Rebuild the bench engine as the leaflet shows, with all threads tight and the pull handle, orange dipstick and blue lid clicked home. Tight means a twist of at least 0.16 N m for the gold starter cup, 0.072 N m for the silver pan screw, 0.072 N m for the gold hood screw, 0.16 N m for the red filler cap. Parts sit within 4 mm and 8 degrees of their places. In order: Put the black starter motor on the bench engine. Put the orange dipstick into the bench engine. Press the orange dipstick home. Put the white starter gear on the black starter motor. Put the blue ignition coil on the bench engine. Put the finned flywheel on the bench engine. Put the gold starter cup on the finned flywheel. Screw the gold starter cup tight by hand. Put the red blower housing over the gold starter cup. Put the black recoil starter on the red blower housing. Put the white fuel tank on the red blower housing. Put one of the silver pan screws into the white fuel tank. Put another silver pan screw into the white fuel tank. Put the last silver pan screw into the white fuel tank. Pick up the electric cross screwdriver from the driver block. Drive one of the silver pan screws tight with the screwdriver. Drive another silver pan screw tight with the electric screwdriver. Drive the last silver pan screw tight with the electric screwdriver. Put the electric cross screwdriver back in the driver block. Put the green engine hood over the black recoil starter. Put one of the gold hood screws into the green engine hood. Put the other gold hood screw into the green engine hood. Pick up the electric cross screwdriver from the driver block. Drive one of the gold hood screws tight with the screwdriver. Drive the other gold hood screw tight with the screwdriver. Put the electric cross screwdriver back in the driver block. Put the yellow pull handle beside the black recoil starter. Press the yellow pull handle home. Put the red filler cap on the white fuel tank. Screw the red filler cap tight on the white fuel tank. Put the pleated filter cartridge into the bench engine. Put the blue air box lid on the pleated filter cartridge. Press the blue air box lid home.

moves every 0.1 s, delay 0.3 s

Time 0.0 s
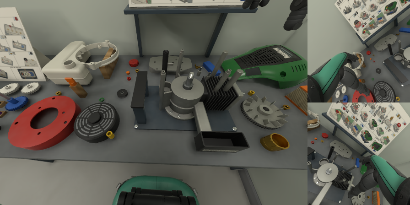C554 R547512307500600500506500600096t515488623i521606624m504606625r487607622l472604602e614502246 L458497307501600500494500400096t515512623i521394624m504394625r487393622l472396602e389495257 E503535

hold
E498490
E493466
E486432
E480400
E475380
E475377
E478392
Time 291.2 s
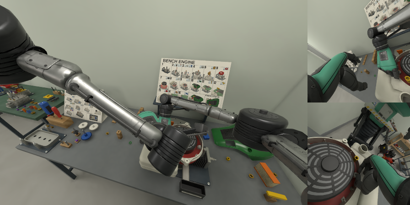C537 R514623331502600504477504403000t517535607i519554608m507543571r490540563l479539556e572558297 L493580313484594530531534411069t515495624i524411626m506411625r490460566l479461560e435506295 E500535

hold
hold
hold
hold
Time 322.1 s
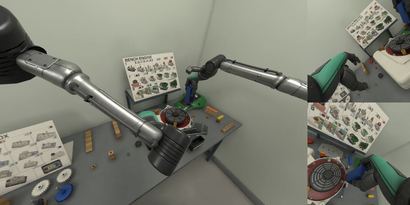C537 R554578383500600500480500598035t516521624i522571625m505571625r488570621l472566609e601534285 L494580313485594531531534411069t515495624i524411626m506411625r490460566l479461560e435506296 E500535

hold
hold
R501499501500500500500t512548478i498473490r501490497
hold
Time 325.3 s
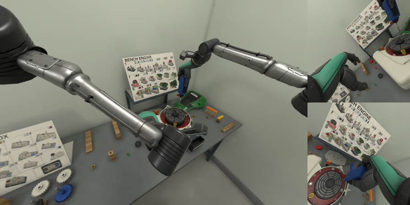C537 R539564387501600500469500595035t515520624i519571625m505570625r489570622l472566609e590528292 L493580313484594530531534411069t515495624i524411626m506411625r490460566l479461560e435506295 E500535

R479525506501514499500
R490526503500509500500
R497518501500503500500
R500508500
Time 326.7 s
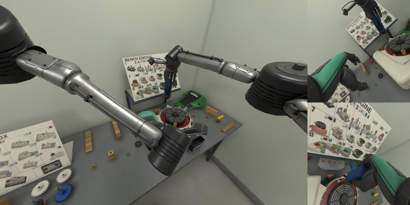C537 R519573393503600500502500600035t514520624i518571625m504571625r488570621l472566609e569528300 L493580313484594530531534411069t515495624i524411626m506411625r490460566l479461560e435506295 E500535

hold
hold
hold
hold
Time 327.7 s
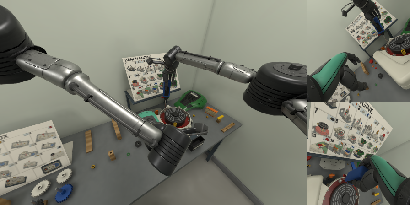C537 R517573392503600499502501600035t514520624i518571625m504571625r488570621l472566609e568528300 L493580313484594530531534411069t515495624i524411626m506411625r490460566l479461560e435506295 E500535

R499501500
R499503500
R500503500
R501503500
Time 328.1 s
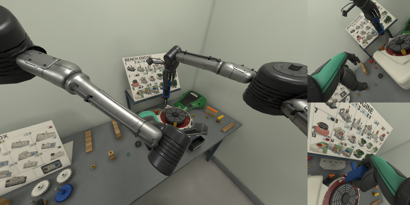C537 R517573392503600499502501600035t514520624i521570625m505571625r488570621l472566609e568528300 L493580313484594530531534411069t515495624i524411626m506411625r490460566l479461560e435506295 E500535

R501502500
R501503500
R501503500t504548478i499473490
R501503500
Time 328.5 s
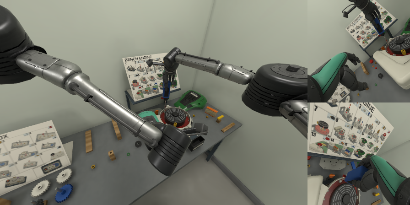C537 R517575393503600499502501600035t514520624i521570625m505571625r488570621l472566609e568529300 L493580313484594530531534411069t515495624i524411626m506411625r490460566l479461560e435506295 E500535

R501502500
R501503500
R500498499
R500498500
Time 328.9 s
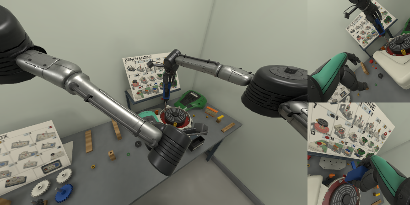C537 R518577393503600499502501600035t514520624i520570625m505571625r488570621l472566609e568530300 L493580313484594530531534411069t515495624i524411626m506411625r490460566l479461560e435506295 E500535

hold
R500499500
hold
Rt505548478m499485494r500493498
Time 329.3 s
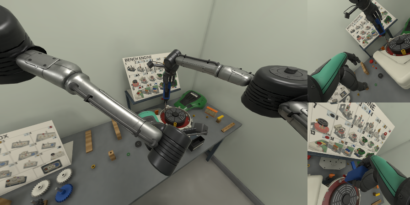C537 R518577393503600499502501600035t514520624i520570625m505571625r488570621l472566609e568530301 L493580313484594530531534411069t515495624i524411626m506411625r490460566l479461560e435506295 E500535

hold
R501502500
R501505500
R501508499
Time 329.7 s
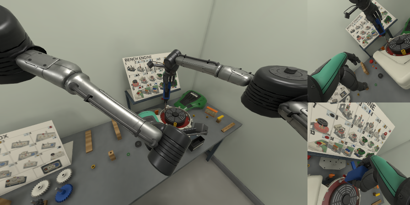C537 R518577393503600499502501600035t514520624i520570625m504571625r488570621l472566609e568530301 L493580313484594530531534411069t515495624i524411626m506411625r490460566l479461560e435506295 E500535

R500509500500501500500
hold
R501508501
hold
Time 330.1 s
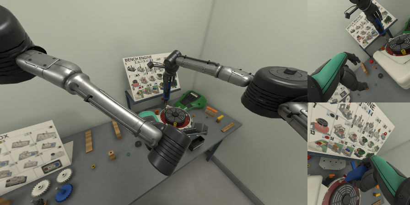C537 R518577393503600500502500600035t515520624i520570625m503571625r487570621l472566609e568531301 L493580313485594531532534411069t515495624i524411626m506411625r490460566l479461560e435506296 E500535

hold
hold
hold
hold
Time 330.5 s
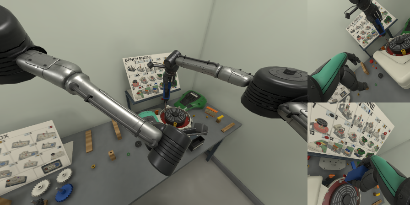C537 R518577394502600500503500600035t515520624i520570625m503571625r487570621l472566609e568531301 L493580313484594530531534411069t515495624i524411626m506411625r490460566l479461560e435506296 E500535

hold
hold
R501507501500501500500
hold
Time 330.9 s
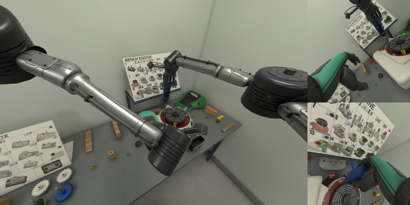C537 R518578393502600500503500600035t515520624i520570625m503571625r487570621l472566609e568531301 L493580313484594531531534411069t515495624i524411626m506411625r490460566l479461560e435506296 E500535

hold
R501507500
hold
hold
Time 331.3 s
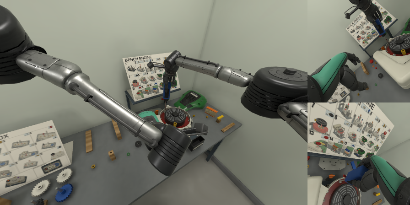C537 R518578394502600500504500600035t515520624i520570625m503571625r487570621l472566609e568531301 L493580313484594531531534411069t515495624i524411626m506411625r490460566l479461560e435506296 E500535

hold
R501507501
hold
R501507500499501500500
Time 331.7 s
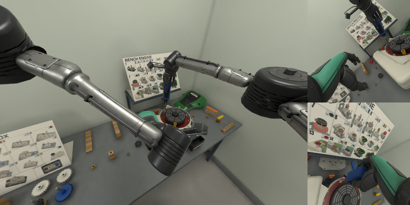C537 R518578393502600500504500600035t515520624i520570625m503571625r487570621l472566609e568531301 L493580313485594531531534411069t515495624i524411626m506411625r490460566l479461560e435506296 E500535

hold
hold
R500507501
hold
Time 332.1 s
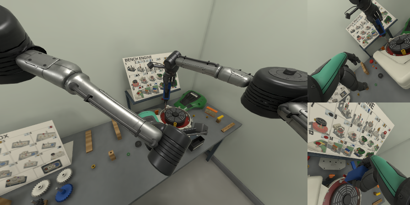C537 R518578393502600499504500600035t515520624i520570625m503571625r487570621l472566609e568531301 L493580313484594531531534411069t515495624i524411626m506411625r490460566l479461560e435506296 E500535

R501507500
hold
R501507500500501499500
hold
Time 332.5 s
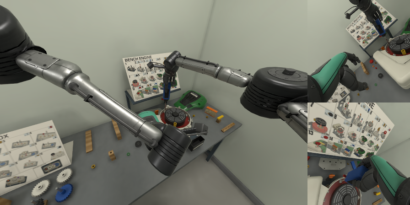C537 R518578394502600499504501600035t515520624i520570625m503571625r487570621l472566609e568531301 L493580313484594531531534411069t515495624i524411626m506411625r490460566l479461560e435506296 E500535

R500507500
Rt504548478r500495499
hold
R501508501
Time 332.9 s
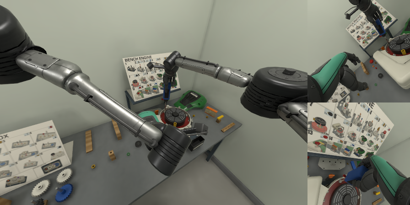C537 R518578393502600500505500600035t515520624i520570625m503571625r487570621l472566609e568531301 L493580313484594531531534411069t515495624i524411626m506411625r490460566l479461560e435506296 E500535

hold
R500507500
R500507500
hold
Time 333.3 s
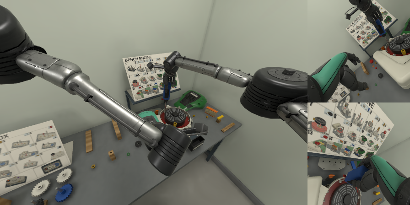C537 R518578394502600500505500600035t515520624i520570625m503571625r487570621l472566609e568531301 L493580313484594531531534411069t515495624i524411626m506411625r490460566l479461560e435506296 E500535

hold
R501507500500501500500
hold
hold
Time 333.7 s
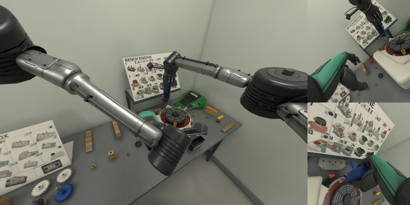C537 R518578393503600500505500600035t513520624i520570625m503571625r487571621l472566609e568531301 L493580313485594530531534411069t515495624i524411626m506411625r490460566l479461560e435506296 E500535

hold
R500500501500500500500t513549479i500475491m501483494
Rt517549479i500478492
Rt520550479
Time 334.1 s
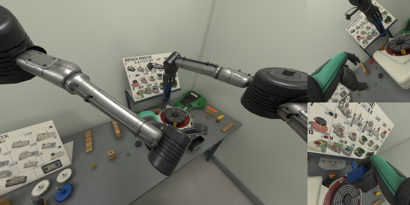C537 R518579393502600500505500600035t506520623i520568625m504572625r487573621l472566609e568531301 L493580313484594531531534411069t515495624i524411626m506411625r490460566l479461560e435506296 E500535

R501499501t523551478i499481493
Rt525551478i498481493r501491498
hold
R499499500500499500500
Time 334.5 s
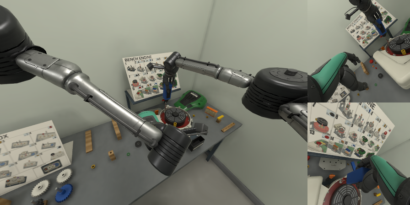C537 R518579393502600500503499600034t501519623i522565624m506572625r487573622l472566609e569531300 L493580313484594530531534411069t515495624i524411626m506411625r490460566l479461560e435506295 E500535

R499498500500493500500t516550477i498476491
R499496500500489500500t512549477i498473490r501494499
R499494500500488499500
R499493499501487500500
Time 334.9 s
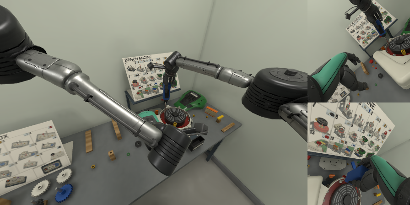C537 R518578393502600500503500600036t514520624i522570625m505572625r487570621l472566609e569531301 L493580313484594530531534411069t515495624i524411626m506411625r490460566l479461560e435506295 E500535

R499492499501487500500
R499489498501490500500t504548478i500471489r501496499
R499485498t501547478i500470489
R500485498
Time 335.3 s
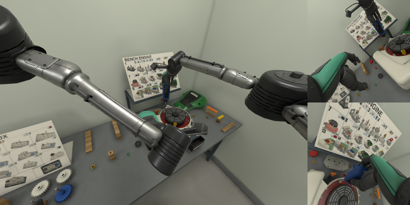C537 R518578392502600500482501598035t522521624i520572626m504570625r487566621l472566609e571532299 L493580313484594530531534411069t515495624i524411626m506411625r490460566l479461560e435506295 E500535

R500484499t497546478
R500486500
R500492500t496546478
hold
